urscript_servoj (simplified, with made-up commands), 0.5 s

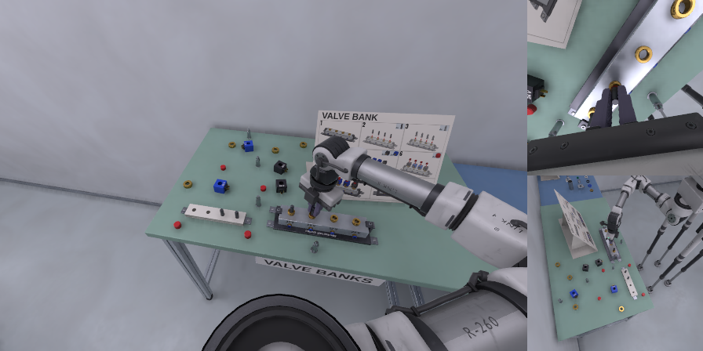R joints 70 98 -95 123 -86 82 -88, 643 -64 74, 0 0 -100, -64 -77 0, 11. Torso joints 670. Base. Camera 249 15 612, 68 13 -72, 19 -98 0
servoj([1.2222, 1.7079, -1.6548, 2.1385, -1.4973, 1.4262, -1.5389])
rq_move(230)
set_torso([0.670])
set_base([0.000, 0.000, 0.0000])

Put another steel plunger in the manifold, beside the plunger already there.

servoj([1.2212, 1.7053, -1.6605, 2.1412, -1.5045, 1.4214, -1.5357])
rq_move(195)
set_base([0.000, 0.000, 0.0001])
